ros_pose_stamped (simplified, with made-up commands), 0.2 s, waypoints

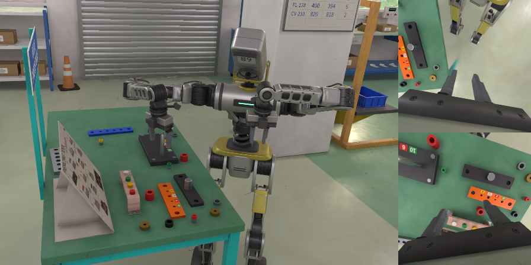R 348 -322 201, -8 5 -100, 53 85 0, 85. L 334 61 252, -12 -2 -99, -18 98 0, 36. Base. Camera 1710 28 861, -91 -13 -40, -17 98 6
right_pose: {position: {x: 0.3475, y: -0.3223, z: 0.2015}, orientation: {x: -0.274, y: -0.961, z: -0.014, w: 0.047}}
right_gripper: {position: 0.0850}
left_pose: {position: {x: 0.3342, y: 0.0611, z: 0.2522}, orientation: {x: 0.089, y: -0.994, z: 0.007, w: 0.063}}
left_gripper: {position: 0.0360}
base: {forward: 0.0000, left: 0.0000, turn_left: 0.000}

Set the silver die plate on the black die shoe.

right_pose: {position: {x: 0.3407, y: -0.3625, z: 0.1954}, orientation: {x: -0.416, y: -0.906, z: -0.029, w: 0.066}}
left_pose: {position: {x: 0.3298, y: 0.0983, z: 0.2020}, orientation: {x: 0.136, y: -0.985, z: 0.013, w: 0.101}}
